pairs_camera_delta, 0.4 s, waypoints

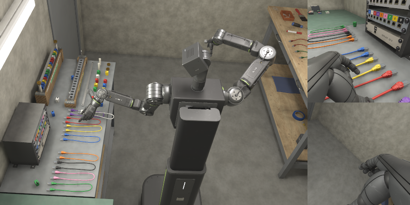R 364 -337 2105, -8 70 71, -2 -71 70, 81, tips 13 -10 103, 18 89 104, 3 90 105, -11 90 102, -24 88 86. L -456 90 2030, -70 47 54, 8 -71 70, 34, tips 12 -7 105, 13 -72 106, 5 -37 62, -8 -34 56, -18 -33 50. Base. Camera 1588, 8 -70 -71

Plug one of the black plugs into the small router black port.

R: position x=+0 y=+0 z=+0 | L: position x=-40 y=+99 z=-95 rotation rx=+0.3 ry=-2.5 rz=-2.2 grip=+2 thumb thumb_x=+0 thumb_y=+2 thumb_z=+0 index index_x=+0 index_y=-1 index_z=+0 middle middle_x=-1 middle_y=+0 middle_z=+0 ring ring_x=-1 ring_y=+0 ring_z=+0 little little_x=+1 little_y=+1 little_z=-1 | base forward=+0 left=+0 turn_left=+0.0
